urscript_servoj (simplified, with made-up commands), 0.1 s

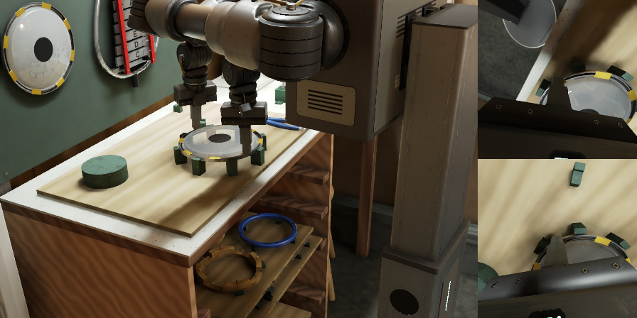R joints 97 2 -125 76 -57 10 16, 583 -80 980, 8 -2 -100, -50 -87 -2, 0. L joints 93 -7 -112 107 -67 -1 139, 363 -20 980, -5 1 -100, 89 45 -4, 0. Torso joints 863. Base. Camera -407 1025 1576, 55 -72 -43, -81 -59 -4
right: servoj([1.6860, 0.0338, -2.1841, 1.3332, -0.9975, 0.1712, 0.2866])
right: rq_move(255)
left: servoj([1.6190, -0.1274, -1.9627, 1.8590, -1.1659, -0.0118, 2.4264])
left: rq_move(255)
set_torso([0.863])
set_base([0.000, 0.000, 0.0000])

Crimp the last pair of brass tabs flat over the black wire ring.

right: servoj([1.7245, 0.0484, -2.1637, 1.3867, -1.0249, 0.1760, 0.3117])
right: rq_move(220)
left: servoj([1.6677, -0.1250, -1.9502, 1.9066, -1.1613, 0.0318, 2.4689])
left: rq_move(220)
set_torso([0.860])
